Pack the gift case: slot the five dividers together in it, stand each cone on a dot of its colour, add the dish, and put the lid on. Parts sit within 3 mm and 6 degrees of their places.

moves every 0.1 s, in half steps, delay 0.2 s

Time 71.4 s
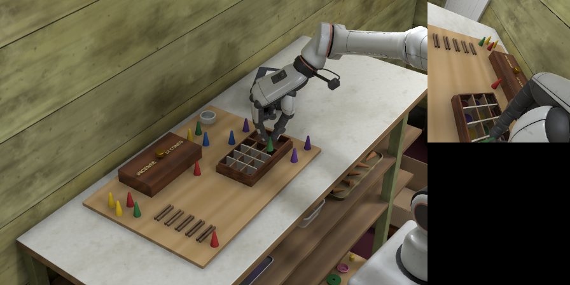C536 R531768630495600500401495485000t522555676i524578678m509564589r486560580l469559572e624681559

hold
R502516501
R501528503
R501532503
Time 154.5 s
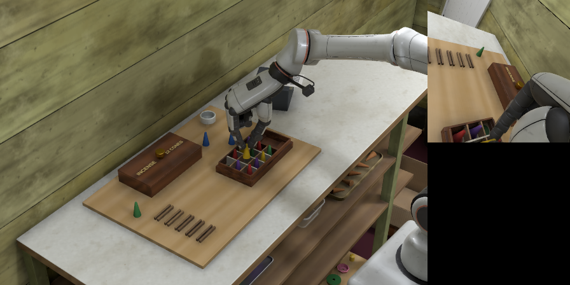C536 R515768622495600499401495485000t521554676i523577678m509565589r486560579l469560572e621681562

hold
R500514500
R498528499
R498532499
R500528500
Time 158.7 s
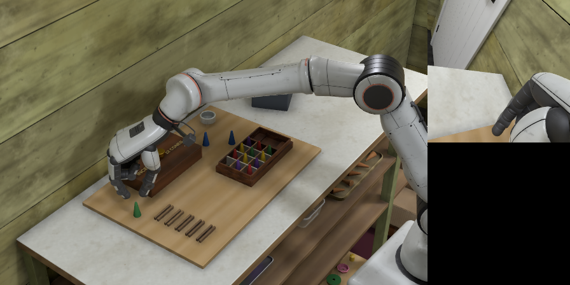C536 R447770578495600499401495484006t521546676i522587678m509561606r486557594l470556584e582693567

hold
R503508499
R504522500
R504532500
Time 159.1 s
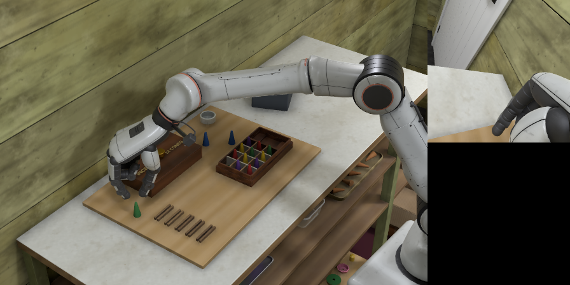C536 R447770578495600499402495483006t521546676i522587678m509561606r486557594l470556584e582694567

R503532499
R503524499
R503512499
hold
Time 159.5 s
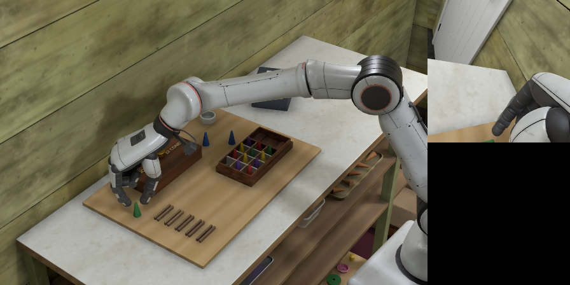C536 R447777578495600499402495483006t521546676i522587678m509561606r486557594l470556584e581694567

hold
hold
hold
R504498500
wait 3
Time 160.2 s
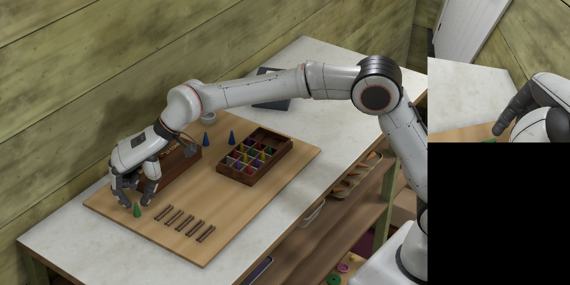C536 R447777578495600499402495483006t521546676i522587678m509561606r486557594l470556584e581694567

Rt500501500i500498500
R503502499t500504500i500496500
Ri500496500
Ri500495500
Rt500503500i501495500
Ri501495500
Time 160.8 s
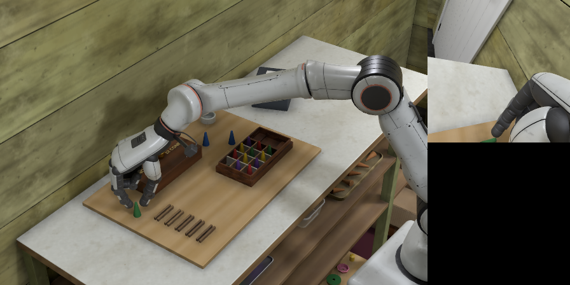C536 R447777578495600499402495483001t521550676i522583678m509561606r486557594l470556584e581694567

Rt500503500i501495500
Rt500501500i499500500
Rt500504499i500495498m500500499r499500499
R503500502t501510497i502489496m500500496r500500496l500500497
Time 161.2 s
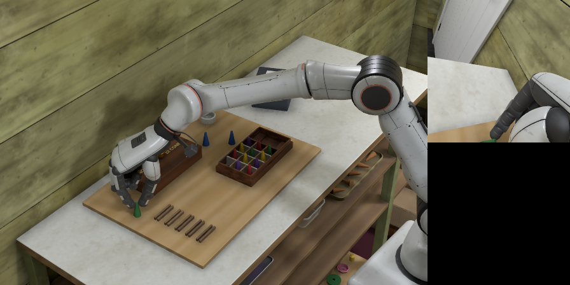C536 R447777578495600499402495483000t521552676i523578679m509561606r486557594l470556584e581694567

R510490506t502515495i503484494m500499495l501500496
R521478515m500500495r500500496l501501496
R544474532t501515495m500500495r500500496l501501496
R565478547m500500495r500500496
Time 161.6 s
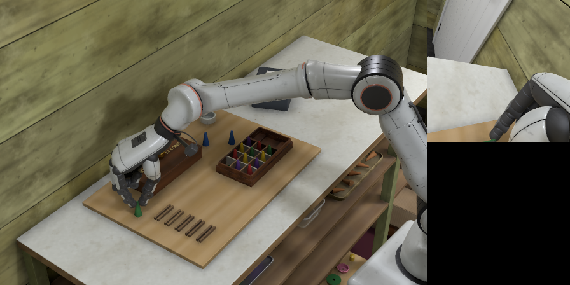C536 R448776578495600499402495483000t522553676i524576678m509561601r486557590l470556581e583693567

R577482554m500500496r500501496l500501497
R581486559m500500496r500501496l500501497
R584488561500502500500m500500496r499501496l500501497
R584488561m500500496r499501496l500501497
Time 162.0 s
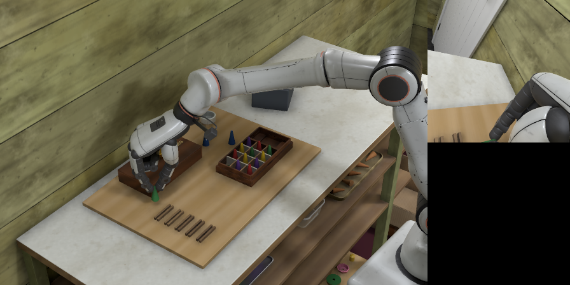C536 R462771589494600499402494483000t521553676i524576678m509561596r486557585l470557577e595687568

R583490560m500501496l500501497
R584490561
R583490560m500502498r500502499l500501499
R583490560
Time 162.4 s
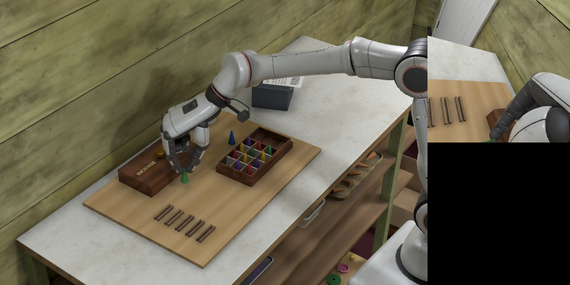C536 R480768603493600499401493484000t521553676i524576678m509562591r486558581l469559573e607684567

R581492559
R572498554t502515495r499502499
R553506540500500496500
R532512524
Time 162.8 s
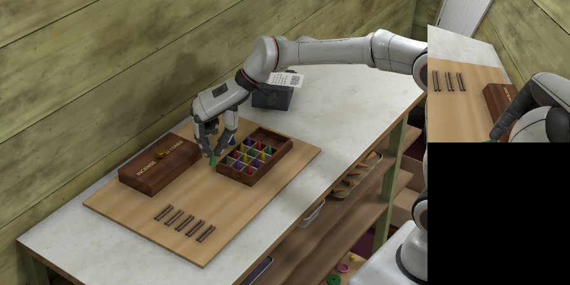C536 R498766616493600499402493484000t521553676i524576678m509564589r486560580l469560572e615682566

R517512510
hold
hold
hold
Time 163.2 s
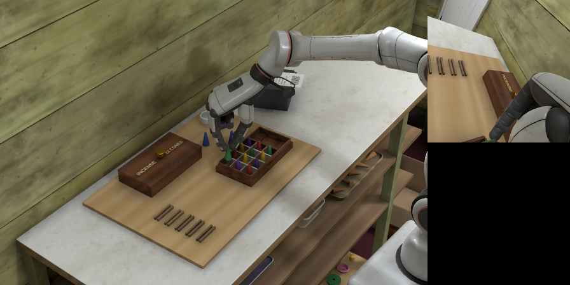C536 R504768620494600499401494484000t522553676i524577678m509564589r485561579l469560572e616682566

hold
hold
R502502501
hold
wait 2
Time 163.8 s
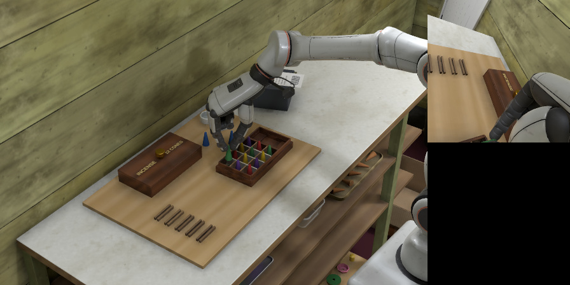C536 R504768620495600499401495484000t522553676i524577678m509564589r485561579l469560572e615682566

R501516498
R499530497
R499532497
R501524498
R503516499
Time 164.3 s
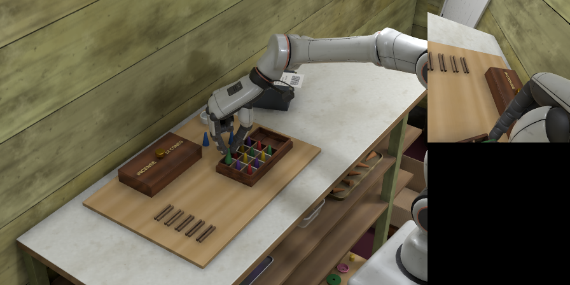C536 R503772620495600499401495484000t522553676i524577678m509564589r485561579l469560572e614683567

hold
hold
hold
hold
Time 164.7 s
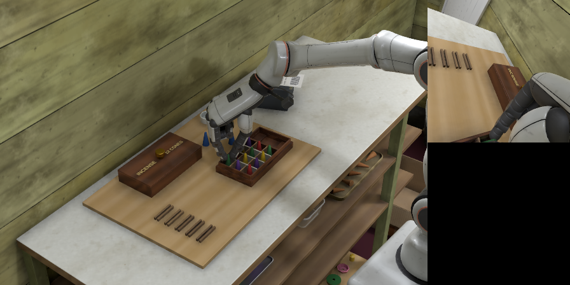C536 R503775620495600499401495484000t522553676i524577678m509564589r485561579l469560572e614683567

Rt502511496i502489496
R502502501t501504499i501496499
Rt500499500i500501500
Rt500499500
Rt500498500i500502500
Rt500498500i499502500
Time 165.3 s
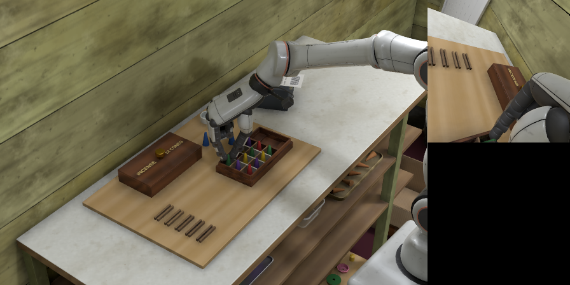C536 R503775620495600499401495484000t522552676i524578678m509564589r485561579l469560572e614683567

Rt500497500i499504500
Ri499505500m500499502r500499502l500499502
Rt500499500m500501505l500500504
Ri499503500m500498509r500497508l500498505
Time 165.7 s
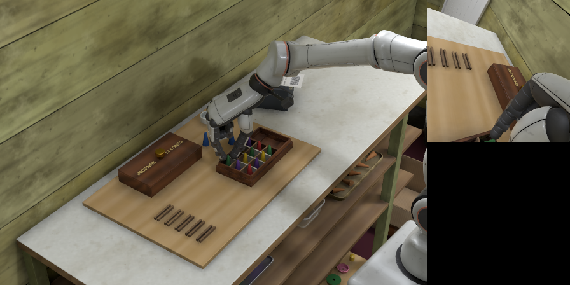C536 R503775620495600499401495484002t521549676i523581678m509564590r485561580l469560572e614683567

Rt500499500i499502500m500499505r500498506l502497508
Rm500497507l501498505
Rm500498506r500500503
Rr500500503l500500502
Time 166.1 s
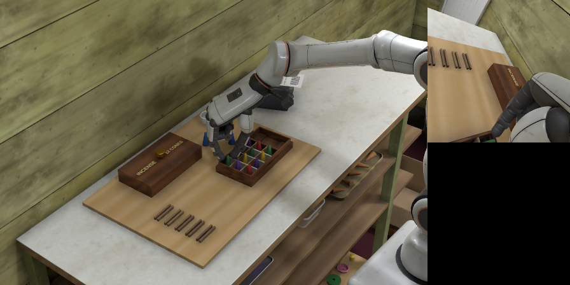C536 R503775620495600499401495484004t521548676i522585678m509562597r486558587l469557580e614683567

Rm500500503l501500502
R501500498t500497501i500503500m500501502r500500503l501500502
R501484498t500491501i499509500r500500503l501500502
R502466501t500486500i499514500m499501502l501499501
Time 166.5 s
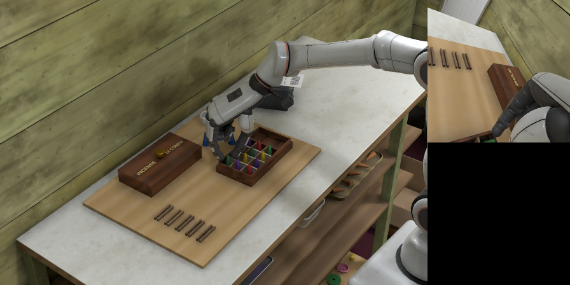C536 R503775620495600499401495484004t521548676i522585678m509560604r486558590l469556583e614683567

R500454512500510500500t500483500i499517500r500499502l501499501
R496454526500520500500
R493472538500528500500
R492498544500534500500
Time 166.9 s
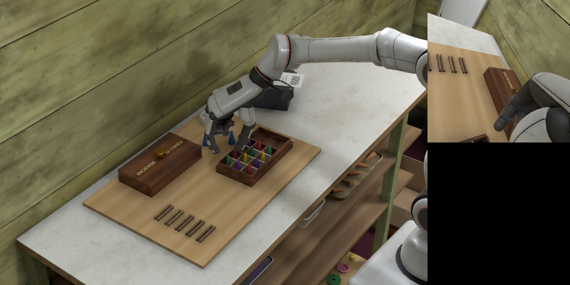C536 R503767622495600500401495489029t521531677i522602678m509561606r486557593l470556584e616682566

R491510546500538500500
R492512547502538501500
R491512549503538499500
R491512549503538499500
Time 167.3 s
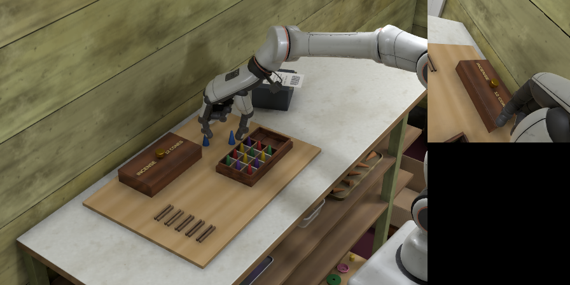C536 R500766633495600500402495519035t521528677i521605678m508561606r486557594l470555585e614682567

R490512548504536500500
R491512546504536500500
R491512546502538501500
R491512546502538501500
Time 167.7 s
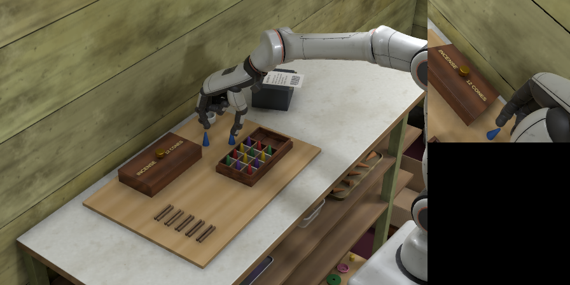C536 R498768642496600501409495542035t521528677i521605678m508561606r486557594l470555585e611683569

R491512549503538499500
R492512547503536499500
R491512546504536500500
R491512546506536499500
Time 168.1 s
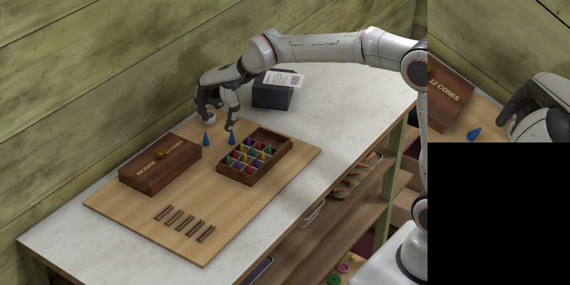C536 R496770653496600502426496567035t521528677i521605678m508561606r486557594l470555585e606685573

R490510548503538499500
R490512548503538499500
R491512546503536499500
R491512546503538499500
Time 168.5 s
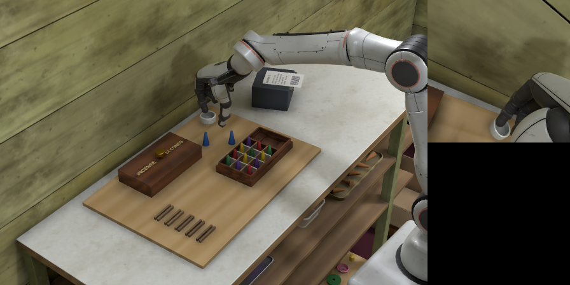C536 R493772664497600504447495585035t521528677i521605678m508561606r486557594l470555585e598688577

R492512544503536499500
R491512541501534498500
R493508534501526498500
R496506521503516499500
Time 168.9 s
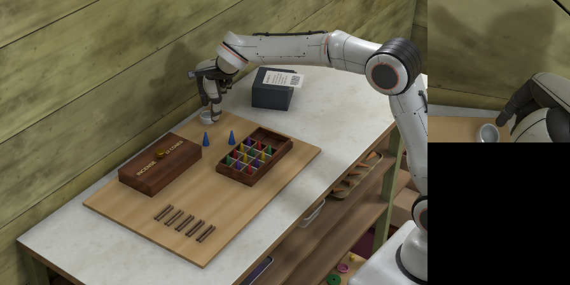C536 R491774674498600505472495596035t521528677i521605678m508561606r486557594l470555585e589694583

R499504509503508499500
R501504503
hold
hold
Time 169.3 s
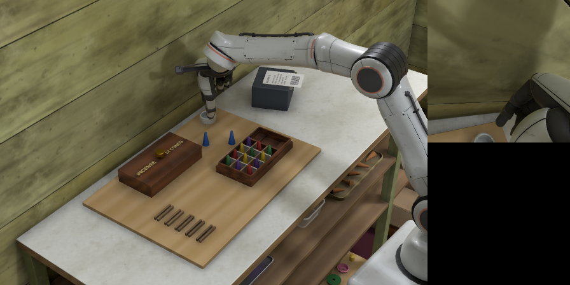C536 R490775678499600505483495598035t521528677i521605678m508561606r486557594l470555585e586696585

R503514499
R501528498
R501534498
R501528498
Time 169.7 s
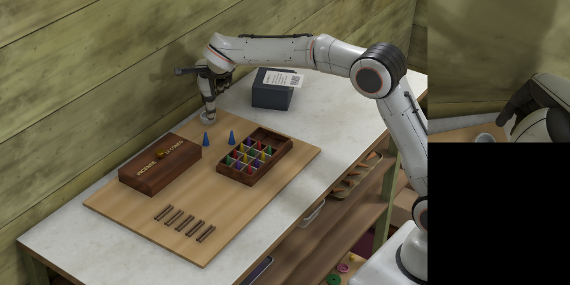C536 R490779678499600505483495598035t521528677i521605678m508561606r486557594l470555585e585696585

R501518498500502500500
R501506498
hold
hold
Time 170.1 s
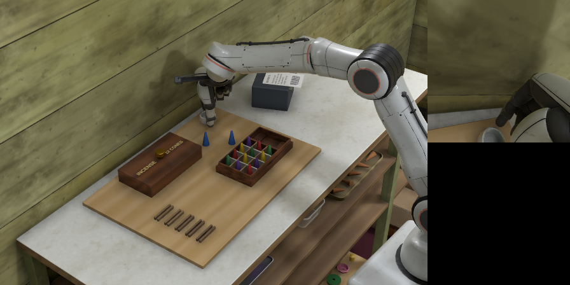C536 R490782678499600505484495599035t521528677i521605678m508561606r486557594l470555585e584697586

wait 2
Rt500507500i500495500
R503502499
Rt500507500i500495500
Rt500505500i500495500
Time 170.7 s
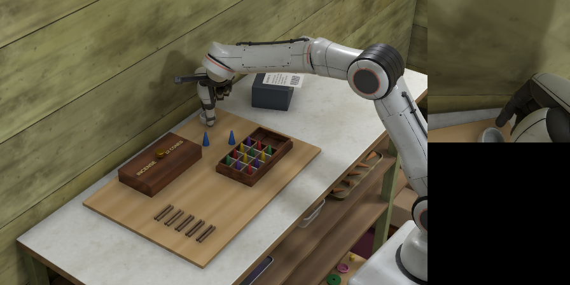C536 R490782678499600505484495599028t521533677i522602678m508561606r486557594l470555585e584697586

Rt500504500i500495500
Rt500499500i500499500
Rt500505499i500494499m500501499r500500499l500500499
Rt501512497i501488497m501500496r500500496l500500496
Rt501517496i501484496m501500495l501500496
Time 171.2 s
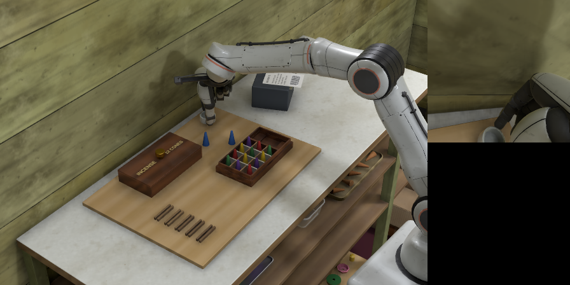C536 R490782678499600505484495599024t521535677i522600678m508561605r486557594l470555584e584697586

R503500499m500500495r500500496l501501496
R507488497500498500500t502516496i502484496m500500495r500500496l501501496
R512472491500496500500m500500496r500501496
R532466475500492500500m500500496r500501496l500501497
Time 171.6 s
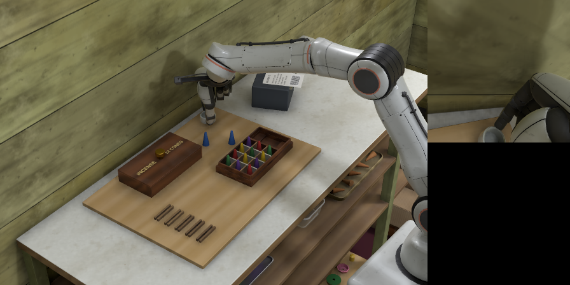C536 R490781678499600505483495598021t521537676i521598678m509562599r486557588l470556579e585697585

R553468460500488500500t501516496m500500496r500501496l500501497
R569474449500484500500m500500496r500501496l500501497
R576482441499484502500m500500496r500501496l500501497
R576490441497484501500
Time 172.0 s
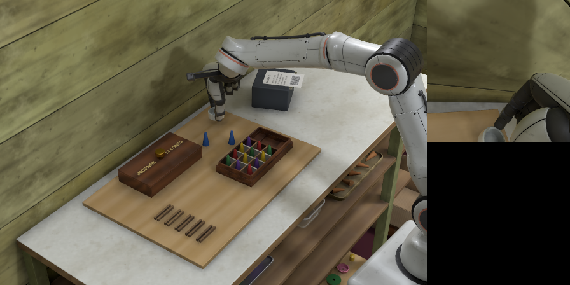C536 R500774670499600506474494596021t521537676i522598678m509562593r486558583l470558575e597688577

R579492440498482499500m500501497r499502498l500501498
R580492439498480499500
R578492438497482498500m500502498r499502499l500501499
R571496445497484498500
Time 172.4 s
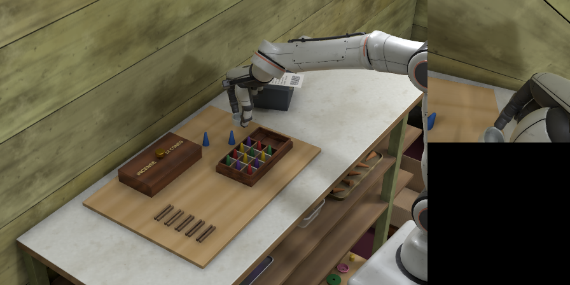C536 R517772656497600506461493592022t521537676i522598678m509563590r486559580l469559573e616682564

R564500450497484498500
R546508463498488499500
R531512477498494499500
R513512490
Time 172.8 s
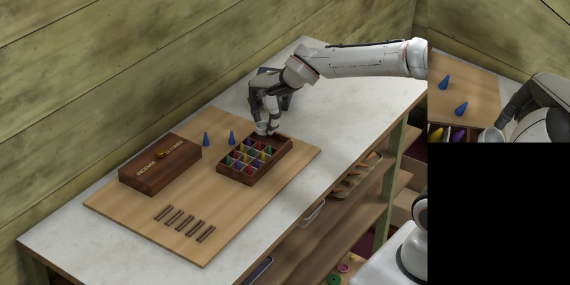C536 R530771646496600506451493587022t521537676i522598678m509564589r485560580l469560572e630681553

hold
hold
hold
R500514500
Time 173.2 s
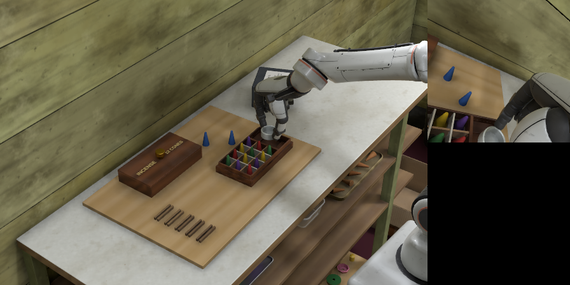C536 R532772644497600505451494587022t521537676i522598678m509564589r485560580l469560572e631681553

R500528500
R500532500
R501526498
R501516498
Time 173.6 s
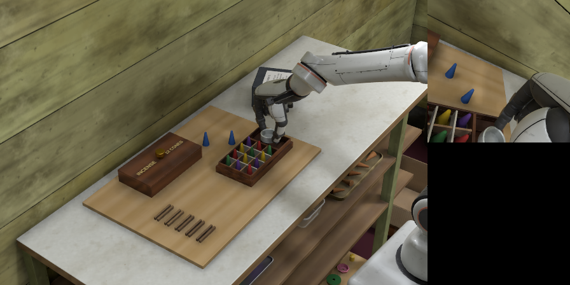C536 R532777644497600505451495587022t521537676i522598678m509564589r485560580l469560572e630681554

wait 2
R502502501t501512498i501488498
R502504501t500504499i500496499
Rt500499500i500501500
Rt500499500
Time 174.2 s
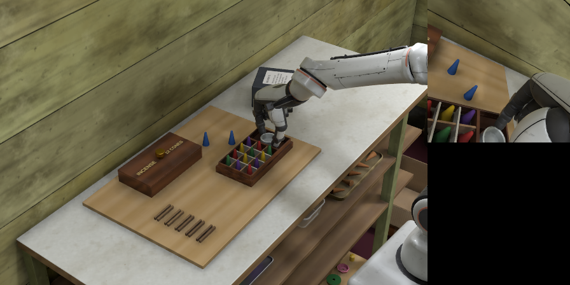C536 R532779644497600505451495587023t521537676i521598678m509564589r485560580l469560572e629681554

Rt500498500i500502500
Rt500498500i500502500
Rt500497500i500503500
Rt500496500i500501500m500498506r500500504l501498504
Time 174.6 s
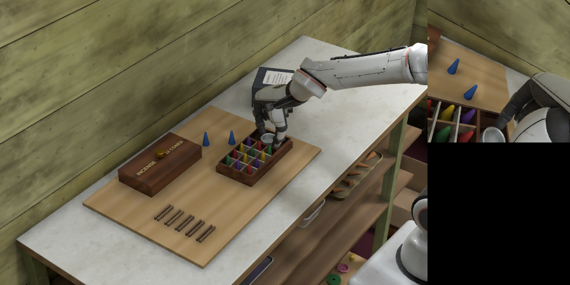C536 R532779644497600505451495587026t521535676i521600678m509564589r485560580l469560572e629681554

R500500500i500501500m500497510r500498505l500498504
R500490500m500497511r501496506l501497508
R501478498m500500509r500498507l500499505
R503462499t501499500m500501506r500499506l500501504
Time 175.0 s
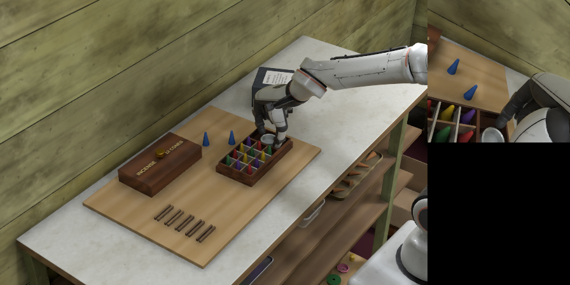C536 R532779644497600505451495587030t521531676i521603678m509561597r486559584l468558576e630681554

R502454501m500500503r500501505l501500502
R500460500m499501502r500500503l501500502
R500470500r500500503
Rl500499502
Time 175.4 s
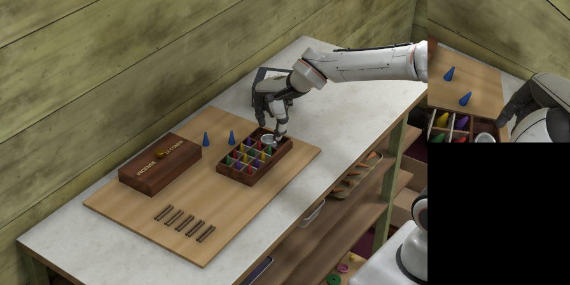C536 R532770644497600505451494587031t521530676i521603678m509561604r486557591l469557582e632682552

R502498501m500500501
Rl501499501
R501502498l501499501
hold
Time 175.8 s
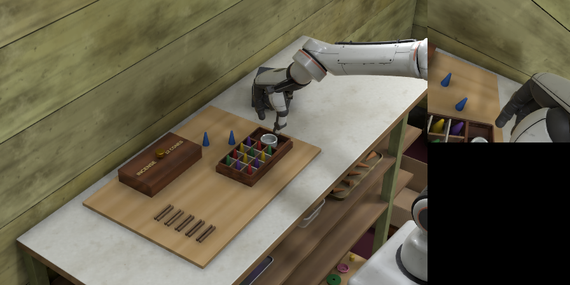C536 R532767645497600505451495587031t522530676i521603678m509562605r486557594l469556584e632682552

Rt500495501i501506501m500500506
Rt499481503i503519503m499502528
Rt500471502i506534501m497531559
Rt500462498i507532499m499577563
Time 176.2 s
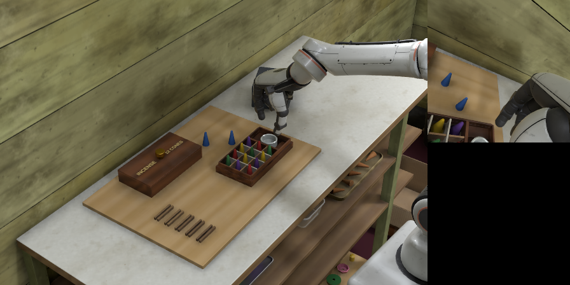C536 R532767644497600505451495587042t521523678i523612680m509560615r486557594l470555584e632682552

Rt501472496i508519498m501574540
Ri506512497m503551511
Ri504506498m502522499
hold
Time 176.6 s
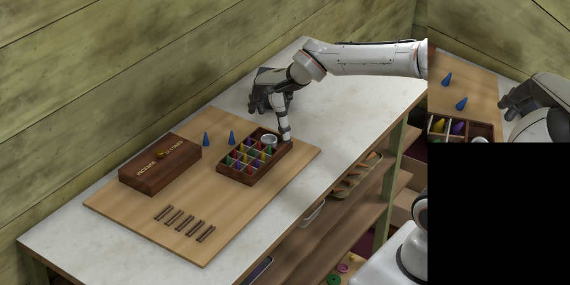C536 R532767644497600505451495587135t522485676i532645678m508639679r486557594l470555584e632682552

Rt500503501i501499500m500497500
Rt500508501i500494499m500488500
Rt500511501i500492499m500487500
Rt499512501i500493499m500488500
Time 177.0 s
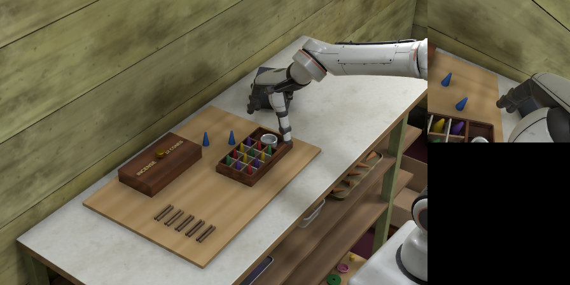C536 R532767644497600505451495587127t522490677i533639679m509639678r486557594l470555584e632682552

Rt499512500i500492499m500488500
Rt500511500i500488500m500488500
Rt500510500i500488500m500488500
Rt500511500i500487500m500488500
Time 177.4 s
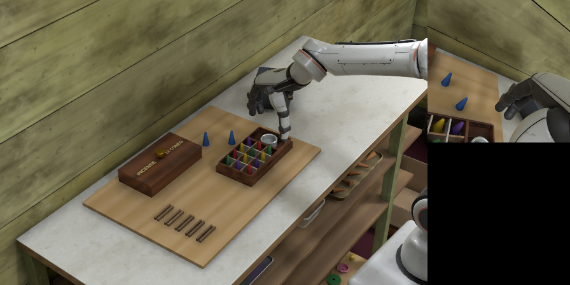C536 R532767644497600505451495587102t521504677i533628678m509625678r486557594l470555584e632682552

Rt500510500i500488500m500488500
Rt500510500i500488500m500488500
Rt500509500i500488500m500488500
Rt500510500i500488500m500488500
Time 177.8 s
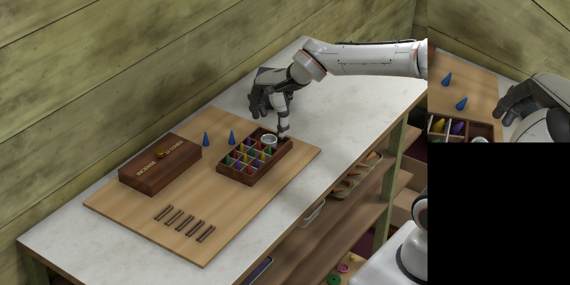C536 R532767644497600505451495587074t521516677i533612678m509610678r486557594l470555584e632682552

Rt500510500i500488500m500488500
Rt500510500i500489500m500495500
Rt500511500i500495500m500495500
Rt500511500i500496500
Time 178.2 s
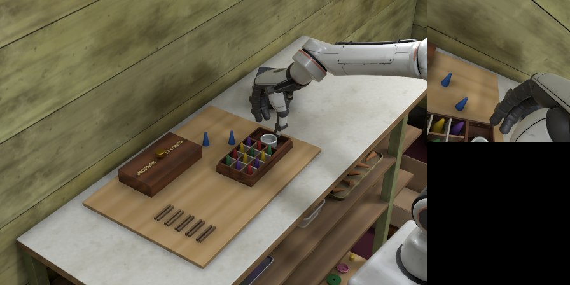C536 R532767644497600505451495587047t521528677i533597678m509596678r486557594l470555584e632682552

Rt500505499i500497499m500495499r500500499l500501499
Rt500501500i500499500m500499500r500501500l500501500
Rt500503499i500499500m500499500
Rt501511498i500496499m500496499r500501497l501500498
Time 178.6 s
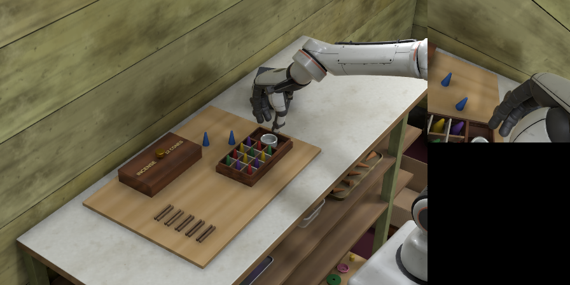C536 R532767644497600505451495587034t521537676i533593678m509592677r486557593l469556584e632682552

Rt500501500i501500500m500501500r500499500l501499500
Rt500498501r500499501
Ri500503501l500500502
R498502499
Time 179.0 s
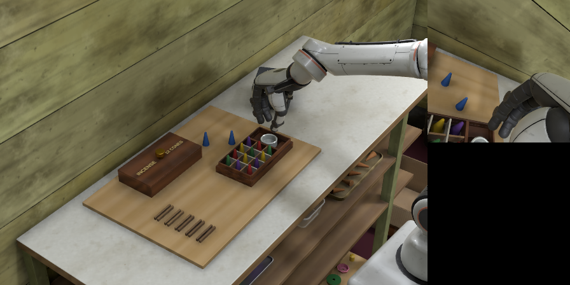C536 R532767644497600505451495587032t522540677i534593678m509593678r486557594l470555584e632682552

R484502495500496500500
R466500491500494500500
R442500483500490500500
R421500475502488501500
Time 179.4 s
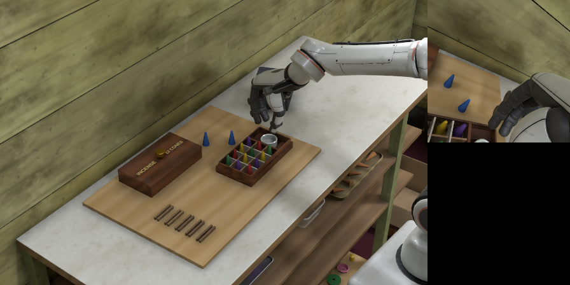C536 R528767643497600505449495586033t522539677i533594678m509593678r486557594l470556585e631681553

R409500472502486501500
R403498471499484502500
R401498470499484502500
R399500469499484502500
